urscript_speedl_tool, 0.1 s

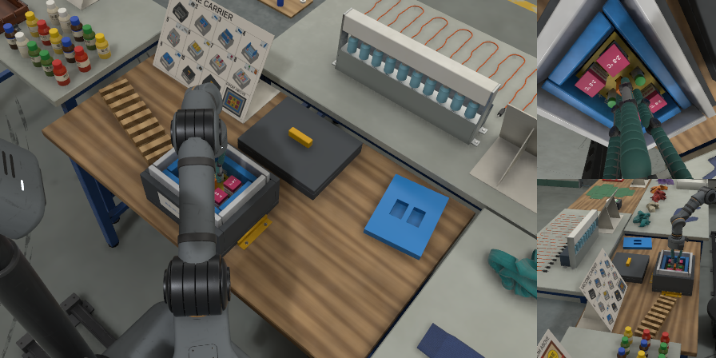R -138 1231 903, -1 100 0, 65 0 76, 23. Base. Camera 1345, 1 81 59, 100 -2 0

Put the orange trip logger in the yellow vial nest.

speedl(in_tool([0.000, -0.002, -0.005, 0.00, 0.00, 0.00]), a=5)
rq_move(179)
set_base([0.000, 0.000, 0.00])
